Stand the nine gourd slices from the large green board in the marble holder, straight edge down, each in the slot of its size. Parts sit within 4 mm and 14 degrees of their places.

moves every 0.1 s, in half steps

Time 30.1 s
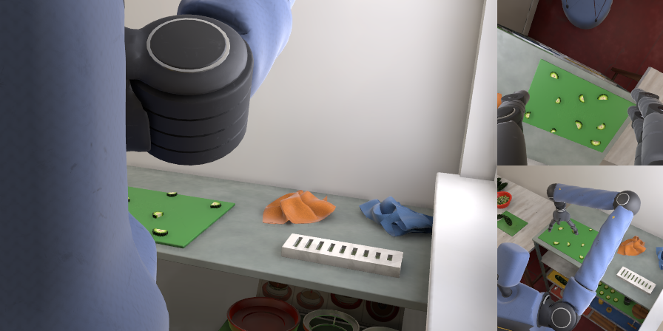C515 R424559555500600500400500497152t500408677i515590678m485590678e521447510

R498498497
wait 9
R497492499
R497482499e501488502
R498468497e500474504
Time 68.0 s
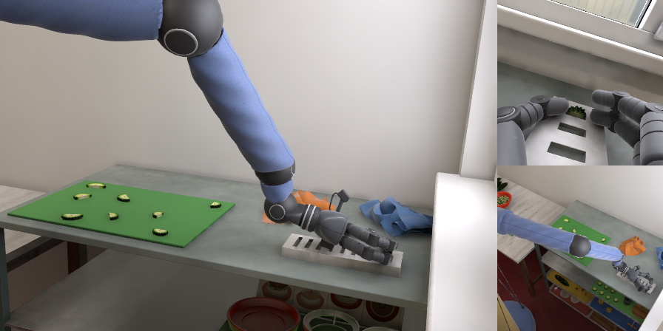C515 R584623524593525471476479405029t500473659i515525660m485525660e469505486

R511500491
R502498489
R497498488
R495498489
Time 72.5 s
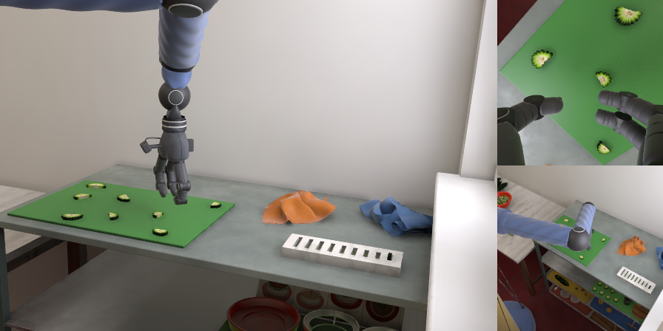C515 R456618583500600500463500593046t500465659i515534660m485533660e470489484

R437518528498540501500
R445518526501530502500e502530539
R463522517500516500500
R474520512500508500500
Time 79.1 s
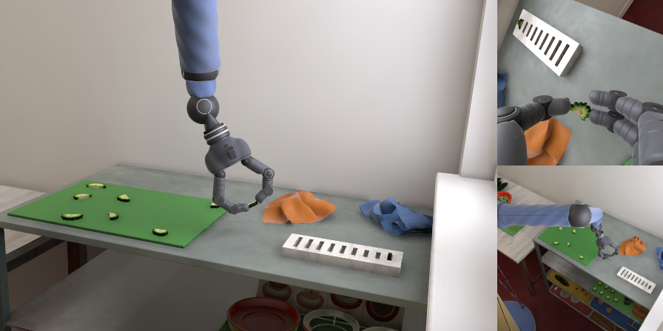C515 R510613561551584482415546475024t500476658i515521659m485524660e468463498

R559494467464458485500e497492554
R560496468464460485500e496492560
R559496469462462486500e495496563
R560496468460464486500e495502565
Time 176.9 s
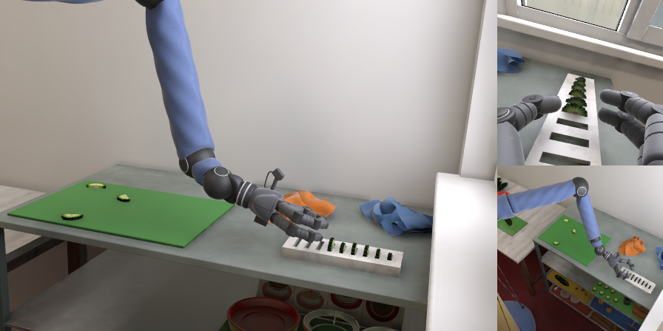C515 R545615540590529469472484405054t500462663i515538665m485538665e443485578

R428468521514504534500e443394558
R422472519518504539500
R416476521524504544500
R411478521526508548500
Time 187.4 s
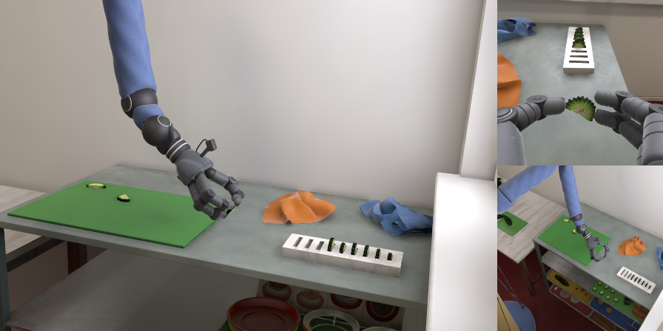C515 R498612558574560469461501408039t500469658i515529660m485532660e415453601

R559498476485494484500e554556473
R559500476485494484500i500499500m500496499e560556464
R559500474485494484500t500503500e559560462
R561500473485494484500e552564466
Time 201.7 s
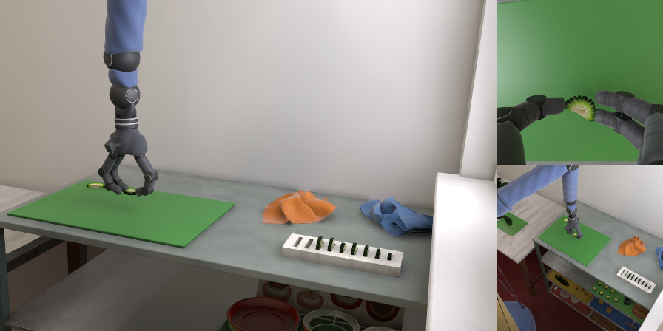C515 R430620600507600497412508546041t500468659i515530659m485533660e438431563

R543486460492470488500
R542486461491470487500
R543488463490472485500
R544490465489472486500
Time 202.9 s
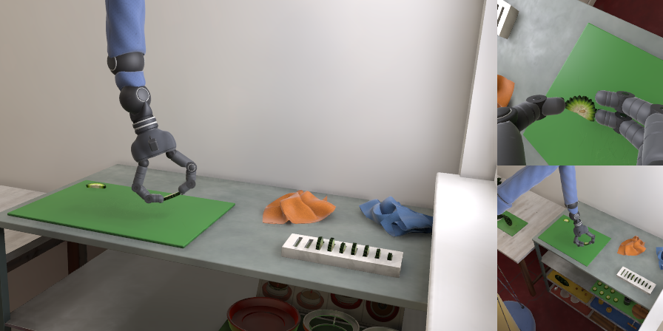C515 R459615580539591484409536481041t500468658i515530659m485533660e427428574

R545494471482474488500
R545494471481476489500
R544494472480476487500
R542494473480476487500
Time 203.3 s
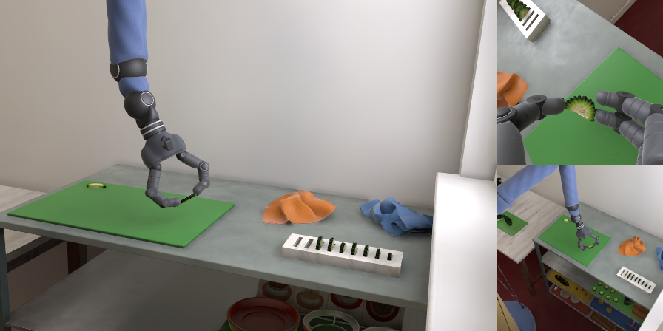C515 R469614575550584480417539459041t500468658i515530659m485533660e426431579

R546494472478476488500
R548496471476478489500
R544496472479480490500e500540526
R544496472478480488500
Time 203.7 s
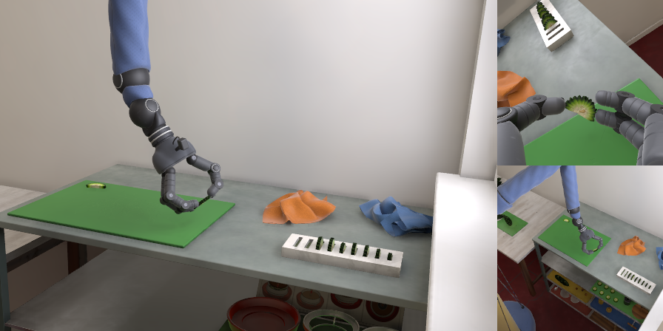C515 R480613569560577476429537440041t500468658i515530659m485533660e425437583

R546496472476480489500
R548496471475480490500
R548496471475480490500
R548496474475482490500
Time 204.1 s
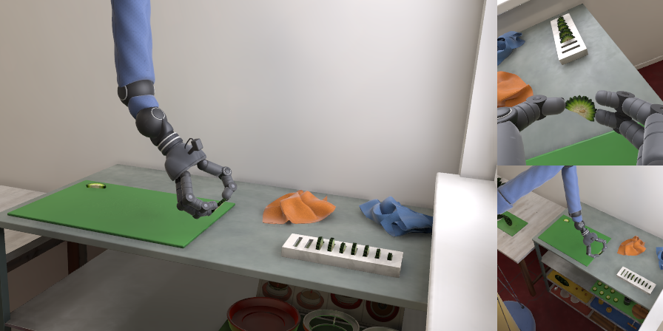C515 R490613564569567472441529424041t500468658i515530659m485533660e425444587

R548498474475484490500
R548498471475484490500
R549498473474484489500
R549500473474484489500
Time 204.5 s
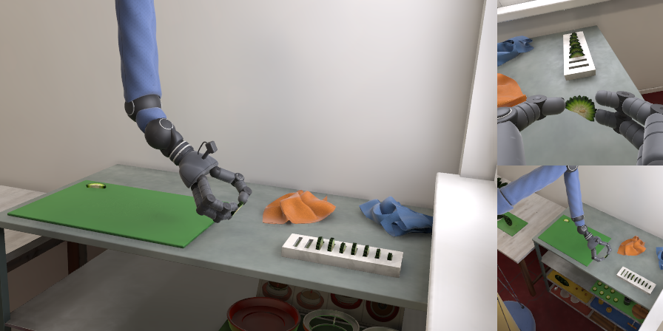C515 R501612559576556469452516414041t500468658i515530659m485533660e427454589

R549500473475486490500
R553500471475488490500
R555500471474488489500
R557500470474490489500e529568486
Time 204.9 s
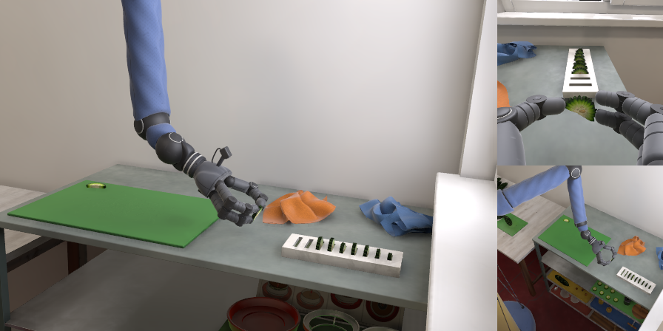C515 R513613554583544466461502408041t500468658i515530659m485533660e432465589

R555502471476490489500e528568484
R557502470478492488500
R557504470478494488500
R556506473484494489500
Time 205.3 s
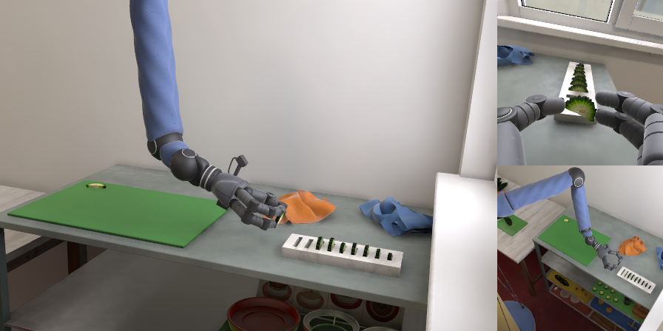C515 R525613548588532464466489407041t500468658i515530659m485533660e437477585

R554508473488496489500
R547508477495498492500
R541508478498498494500
R531506485500498496500
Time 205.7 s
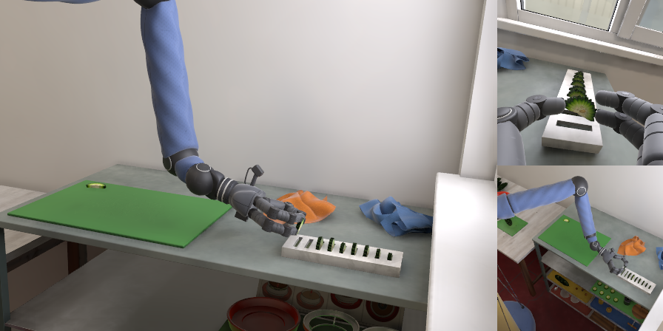C515 R536616544590525464466485407041t500468658i515530659m485533660e443486579

R523508488
R512504492
hold
hold
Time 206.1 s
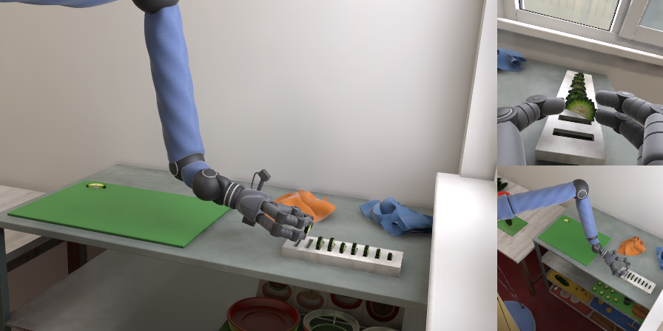C515 R539617543590524464467485407041t500468658i515530659m485533660e444488577

hold
hold
R502504496
R505510497
R507514496500498500500
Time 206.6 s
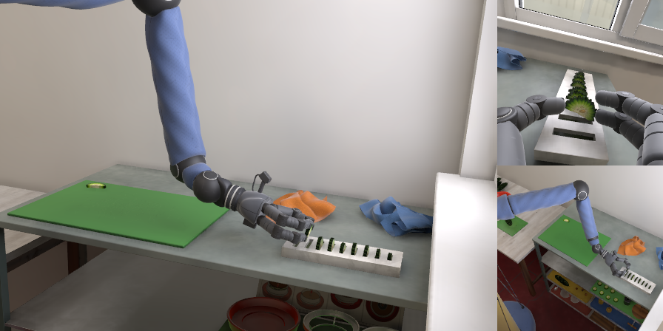C515 R540619543590524464467485407041t500468658i515530659m485533660e445489576

R504512495
R503508493501498497500
R502504496
R502502496
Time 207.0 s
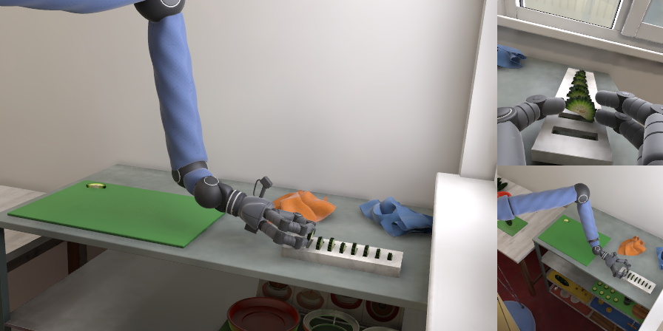C515 R541621542591523465467485407041t500468658i515530659m485533660e447492574

R502500496
R501502497
hold
R499502498
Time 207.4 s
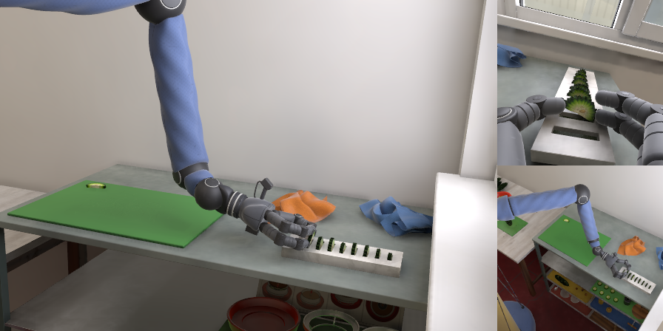C515 R542622542591523465468486407041t500468658i515530659m485533660e447493573

R499502498
R494502499
R493498500
hold
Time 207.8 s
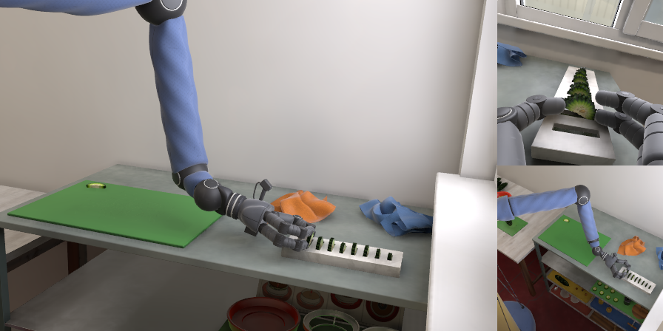C515 R541622542591523465468485407041t500468658i515530659m485533660e448494572

hold
R497498499t500501500m500499500
Rt500499500i500501500m500501500
Rt500498500i500502500m500502500
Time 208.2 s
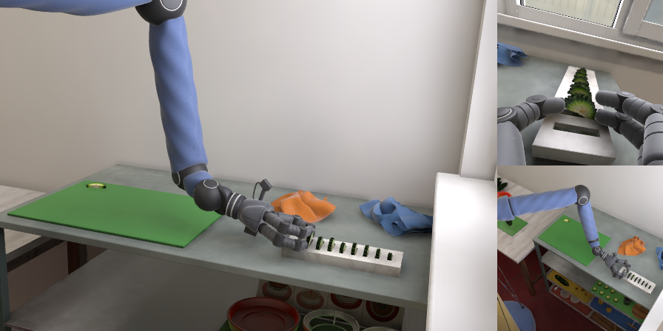C515 R541622542591523465468485407042t500467659i515530659m485534661e448494572

R496496498t500497500i500503500m500502501
Rt500498500i500502500
Rt500498501i500503502m500504504
R491494501t500498502i500503503m500505505
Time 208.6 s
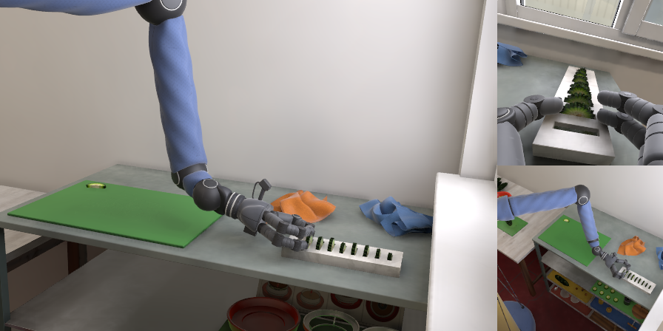C515 R541622542591523465468485407048t500465659i515533660m485537663e448494572

R486490504m500504505
Rm500501502
Rt500498502i500501501m500498498
R498498497i500501501m500497497
Ri500501501
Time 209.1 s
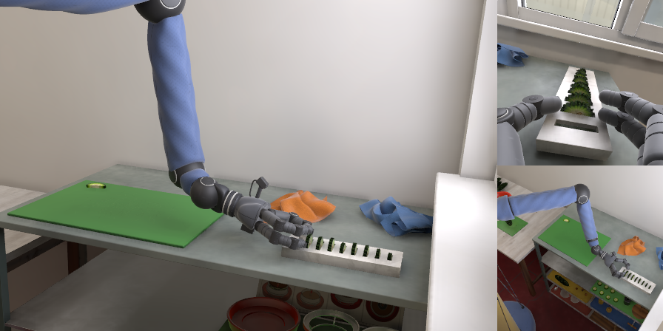C515 R539621543591523465468485407052t500462662i515536663m485537664e447493573

Ri500501501
hold
R499494498
R499486498
R492476503501500502500t500496506i500504506m500504506
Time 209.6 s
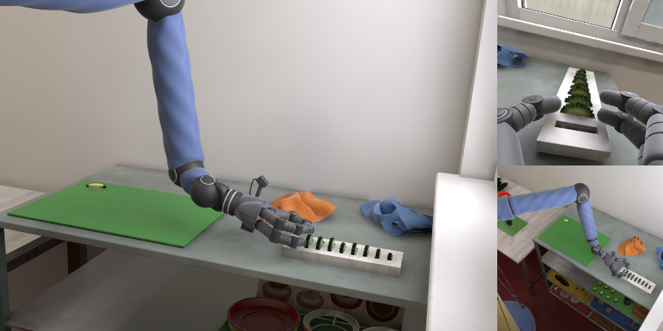C515 R539620543591523465468486406053t500461662i515537664m485537664e447492574

R479466509500500504500
R464462521503500512500t500497504
R450466533507500522500m500500501
R440468543510500530500
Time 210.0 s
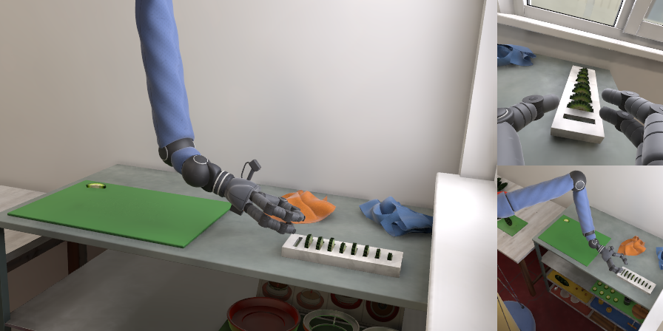C515 R531614549588534467470485406061t500458668i515541669m485541670e438479584

R433472548506498539500
R428474551503494546500
R423478554500490552500
R421482555499488553500
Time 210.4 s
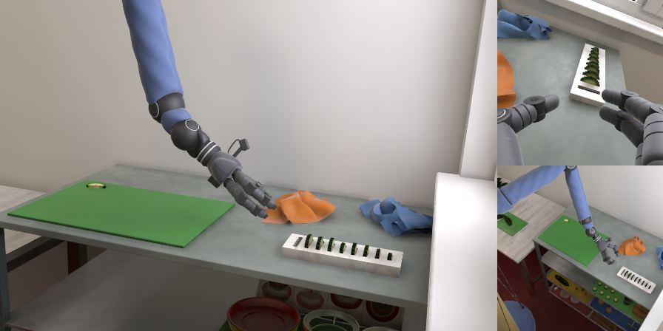C515 R515610560575560472482478404061t500458668i515541669m485541670e423455594

R423484557497482554500e451406505
R423488557497478554500
R422488560499476553500
R423490562499472553500
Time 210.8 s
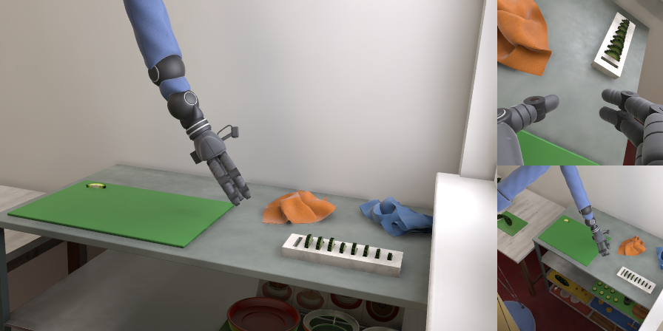C515 R498609572553583480506473404061t500458668i515541669m485541670e414436593

R422492560498468549500
R421494558500466545500
R419496562502464544500e500474481
R420498561503462541500e503484486
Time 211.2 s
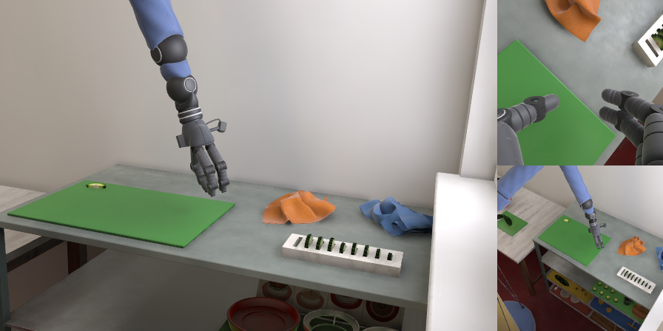C515 R481609585529595489538478410061t500458668i515541669m485541670e411425589

R420500561502460537500
R419500562504458533500
R417502563505458530500
R415502564506456527500
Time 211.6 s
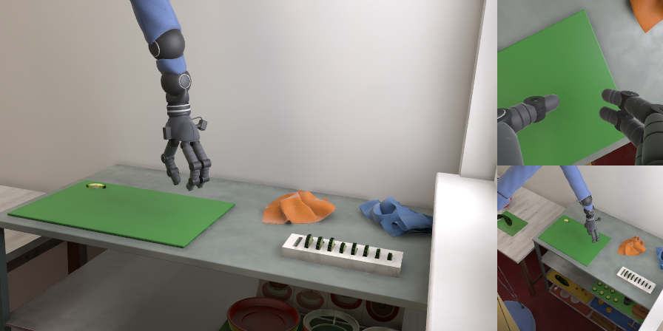C515 R463609599510599496566491426061t500458668i515541669m485541670e410422588

R414502565504454521500e495510510
R414504565505454516500e485512521
R411506565504454509500
R409506566502454506500
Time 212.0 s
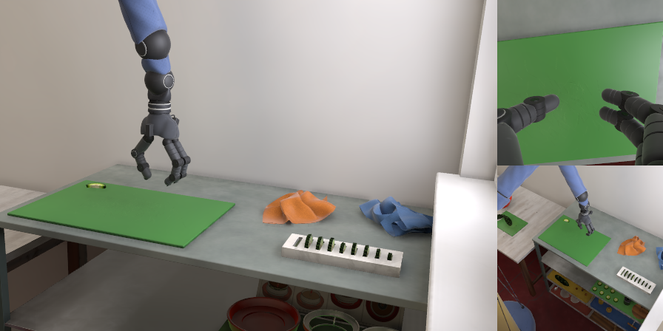C515 R444611613501600499588499453061t500458668i515541669m485541670e404421592

R411506565502454503500
R414506565501454502500e456518543
R411510565501454502500e449522550
R410510567501454502500
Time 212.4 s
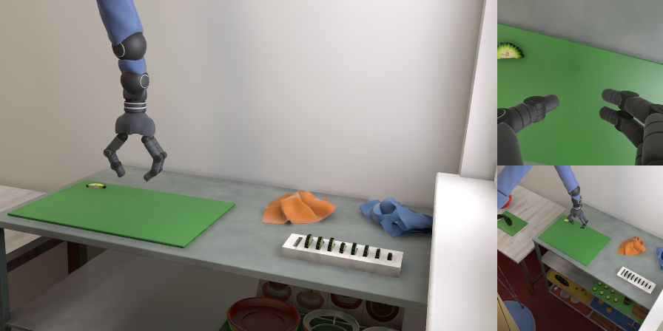C515 R425614627500600500599500485061t500458668i515541669m485541670e393423600

R411512565501454502500e463522536
R412514564501454502500e488526522
R415516560501456502500e513526509
R421516558503460501500e507530515
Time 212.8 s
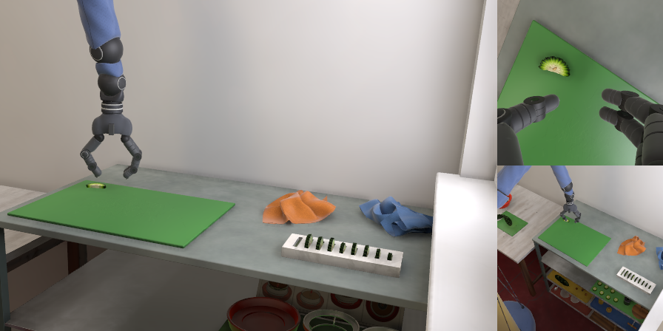C515 R407618641500600499598500518061t500458668i515541669m485541670e388426605

R429518553502468499500e508536516
R438518545500476500500e511538517
R456520531501486502500e506538517
R473520517503492501500e500536519
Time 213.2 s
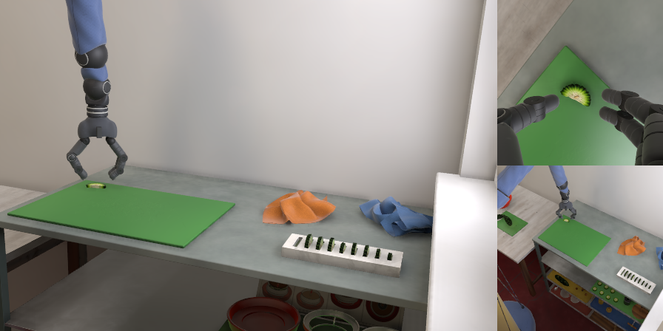C515 R395623650500600500594500533061t500458668i515541669m485541670e388431608

R486514504
hold
hold
hold
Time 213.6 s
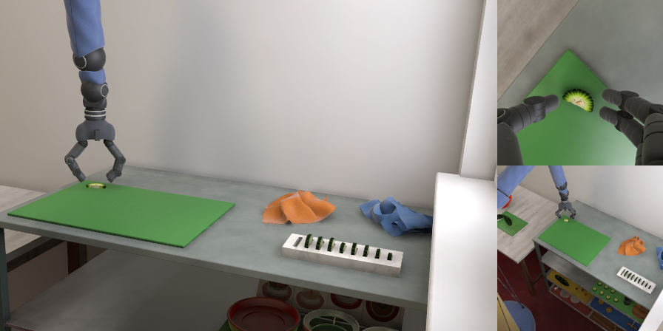C515 R394624650500600500594500534061t500458668i515541669m485541670e388433609

R499504498500502500500t500501498i500498497m500498497
R498510497500504500500t500502500i500498500m500499500
R498512497500504500500t500505499i500497500m500497500
R498510497500504500500t500500501i500499500m500499500
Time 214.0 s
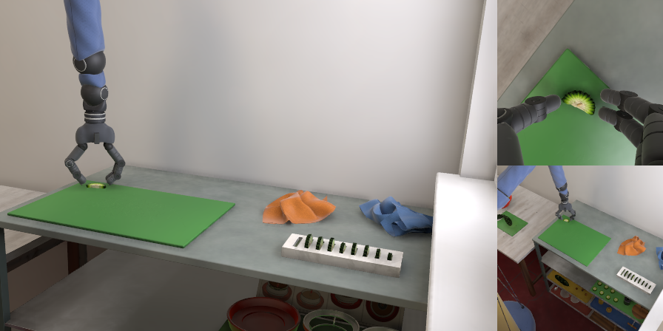C515 R394627650500600500595500531055t500461667i515538669m485539669e388435610

R498510497t500502500i500498499m500498499
R498508497t500503499i500497498m500497498
R501504497t500499498i500501499m500501499
R501500497t500497499
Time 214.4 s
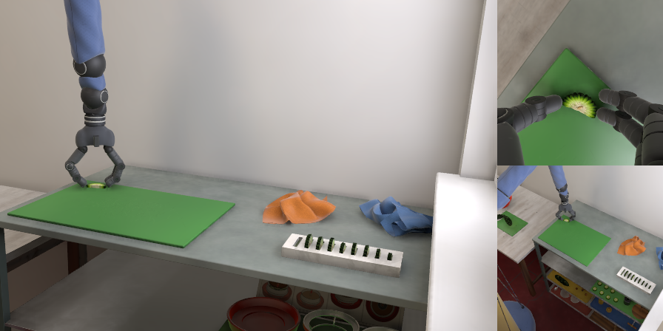C515 R394629650500600500595500531053t500461666i515537667m485537667e389437611

hold
Rt500498500m500502500
Ri500501500
hold
R498500497i500501500
Rt500501500m500501500
Ri500501500m500501500
R501500497m500501500
hold
Rt500501498i500499498m500499498
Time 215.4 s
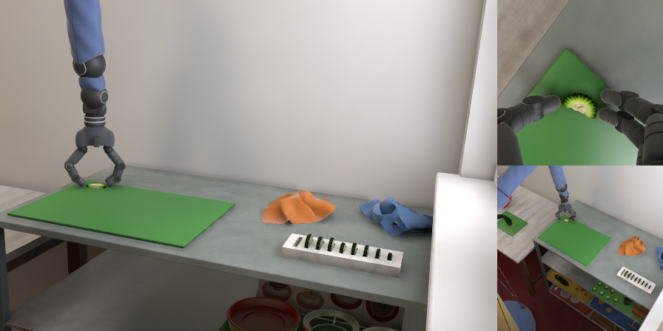C515 R394629650500600500595500531057t500460665i515539667m485539667e389437611

Rt500503499i500498500m500498500
R501502497500498500500t500505498i500496499m500496499
R499502498t500506498i500495499m500495499
R498506497
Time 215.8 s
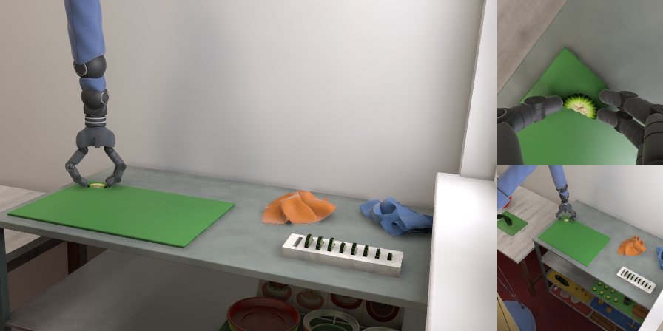C515 R394629650500600500595500531050t500464663i515536665m485537665e389438611

R498506497t500501500i500499500m500498500
R498508497
Ri500501500m500498500
Rt500501499
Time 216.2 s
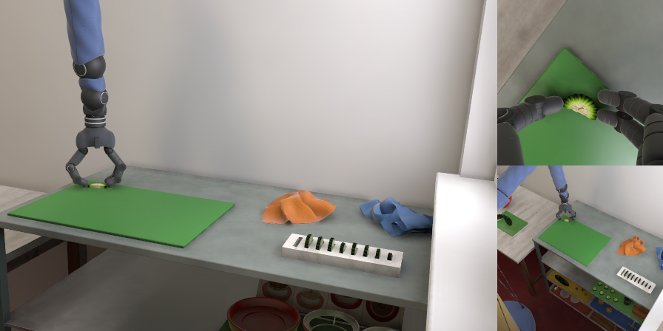C515 R394629650501600500595499531049t500464662i515534664m485536664e389438612

R498506497
R498504497t500502498i500500499m500498499
R495502496
hold
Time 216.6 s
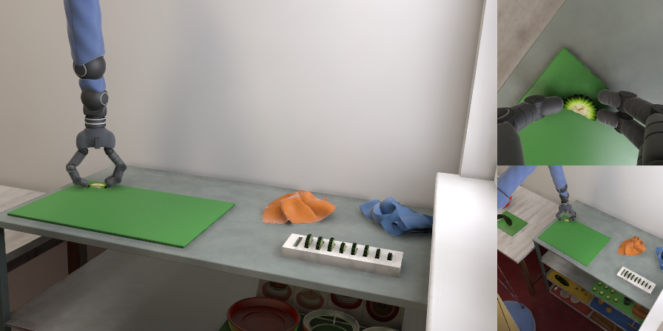C515 R395630650501600500595499531048t500465661i515534662m485536663e389438612

Rm500497500
Ri500499500
hold
R498500497t500502499m500497499
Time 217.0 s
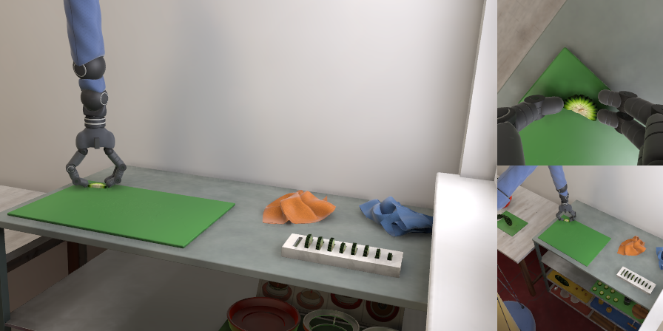C515 R394630650501600500595499531048t500465660i515534662m485536662e389438612

Ri500499499
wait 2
R498494497
R498490497t500501499
R498484497
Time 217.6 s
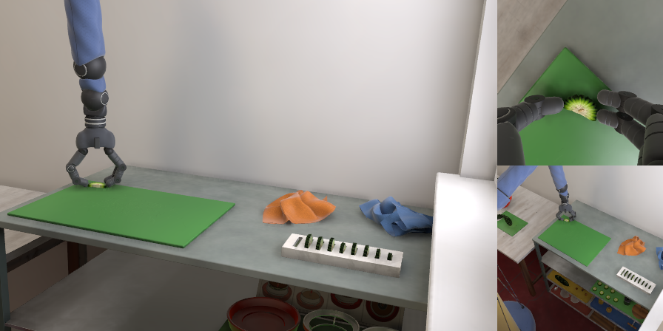C515 R394630650500600500595500532047t500465660i515533661m485536662e389438611

R498478497
hold
hold
R499496498
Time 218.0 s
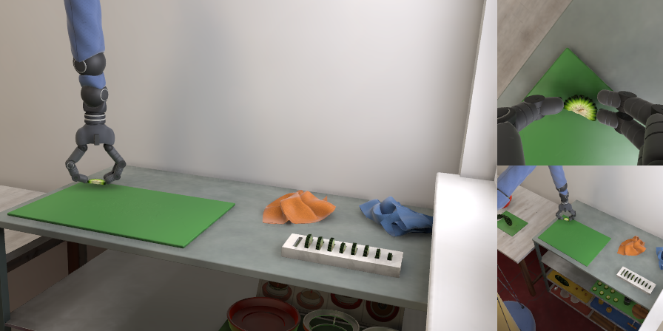C515 R394627650500600500595500531047t500465659i515533661m485536662e389436610

hold
hold
hold
R496490483
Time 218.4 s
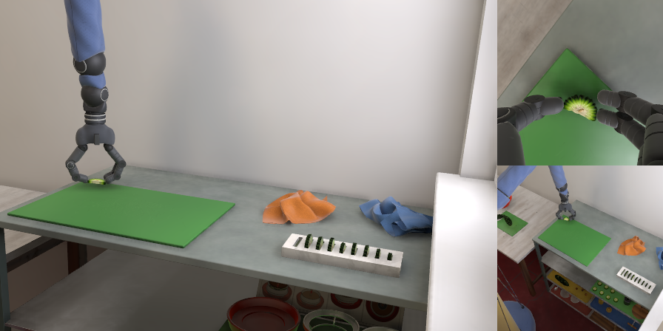C515 R394627650500600500595500531047t500465659i515533661m485535662e389436610

R497484466
R502478448500502500500
R515476435500506500500e514482481
R528476429498514497500
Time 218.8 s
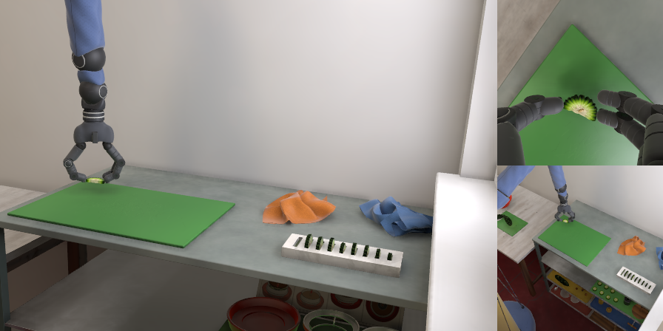C515 R396623639500600500596500528047t500465659i515533661m485535662e391431607

R539478427497520492500
R541480435496524491500
R546482442496526491500
R546484446497528488500m500498499
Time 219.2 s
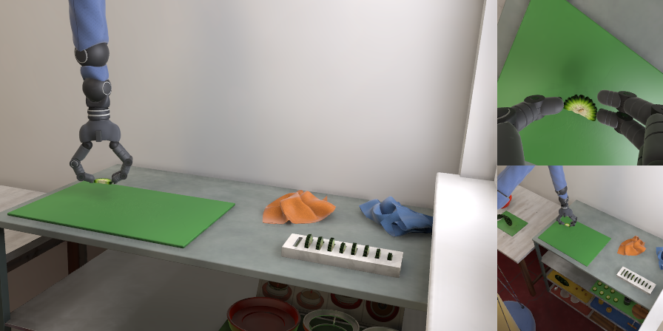C515 R406619626506600498599494511046t500465659i515533661m485535662e394426602

R547486448496528486500e500498500
R547488451496528486500e496502505
R547488455496526483500
R547490455498526482500
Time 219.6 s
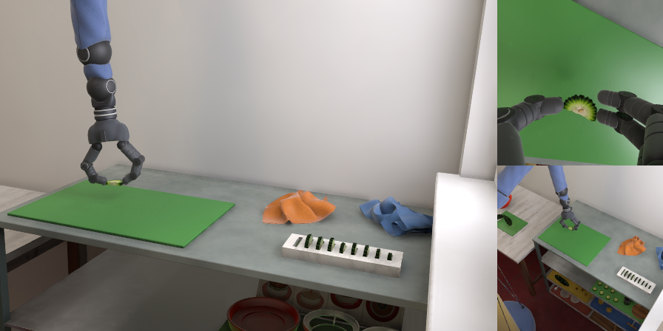C515 R416617616516598493598483491046t500465659i515533661m485535662e394424601

R547490455499528484500
R546490456499528484500
R546490461500526481500
R548490460500526481500e496516512
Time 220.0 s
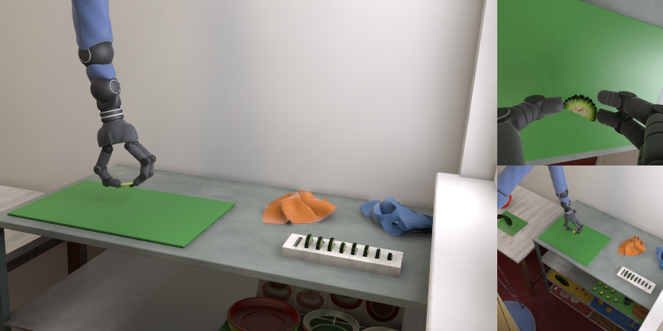C515 R427616608526596489592472471046t500465659i515533661m485535662e394424600

R548492460500526481500e499518513
R546492461502526482500e502518511
R548492460504526481500
R548492460503526479500
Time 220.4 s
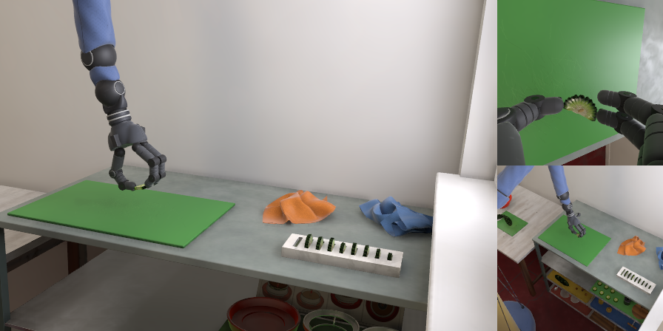C515 R438615600536592485580462454046t500465659i515533661m485535661e394425602

R549494461503526479500
R548494464503524479500
R547494462505524478500
R547494462506524480500e506530513
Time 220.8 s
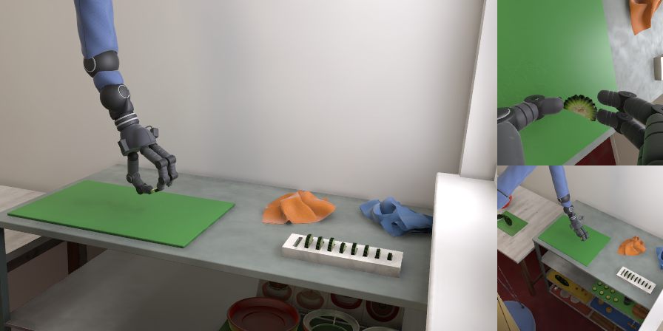C515 R449614593546587481564453439046t500465659i515533661m485535661e395429603

R547494462506524480500
R548494464508522478500
R549496466506522477500
R549496466506522477500
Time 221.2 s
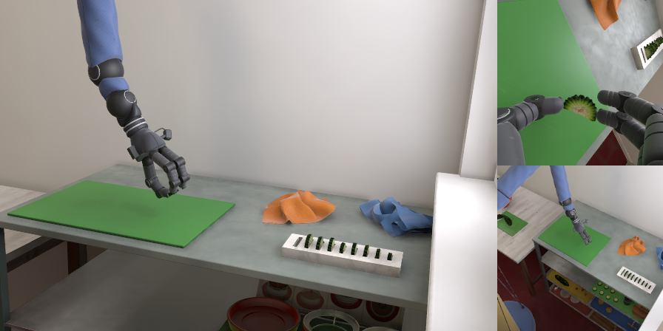C515 R460613586555580477544448427046t500465659i515533661m485535661e397434605

R549496466509522477500
R548494464511520476500e514540510
R550496463510520475500e513544513
R551496465508518476500e516548511
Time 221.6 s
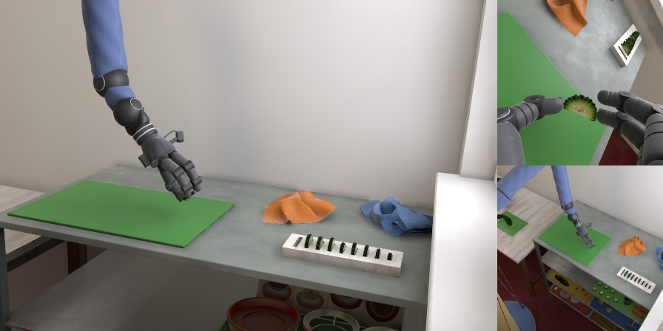C515 R471613579564572473524448418046t500465659i515533661m485535661e399440606

R551496465509518477500e527544502
R552496466511518476500e553542482
R553498464513516475500e561548477
R553498464513516475500e550550482
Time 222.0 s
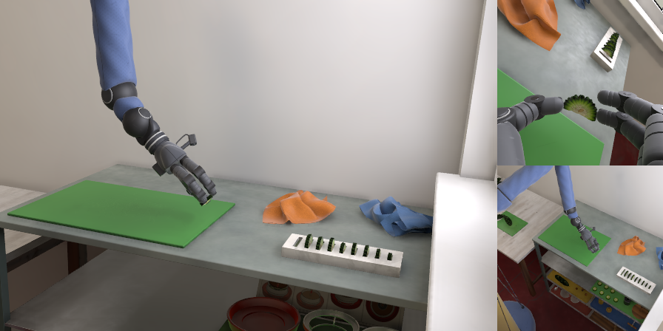C515 R482612572571563470505453412046t500465659i515533661m485535661e408447604

R552498466511516474500e540552488
R552498466511514474500e558552472
R552498466511512474500e564554466
R554500463513512475500
